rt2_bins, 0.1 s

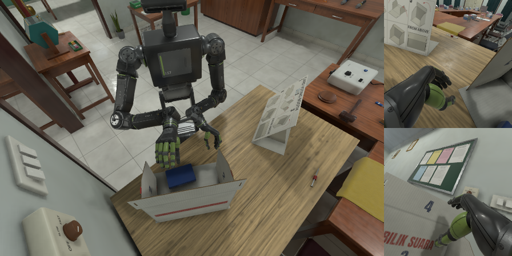R 617 -100 352, 86 -7 -51, 48 -23 85, 96, tips 15 -9 124, 22 103 125, 4 103 126, -13 104 122, -28 102 103. L 441 110 80, 65 -16 -74, -14 -99 9, 27, tips 15 -26 124, 21 -68 125, 4 -68 125, -12 -68 122, -27 -70 110. Base. Camera 907 -74 939, -59 10 -80, 22 97 -5

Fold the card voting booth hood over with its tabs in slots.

0 140 132 136 119 126 134 0 128 128 128 128 128 128 128 128 128 128 128 128 128 128 128 128 128 128 128 128 128 183 128 128 128 128 128 128 128 128 128 128 128 128 128 128 128 128 128 128
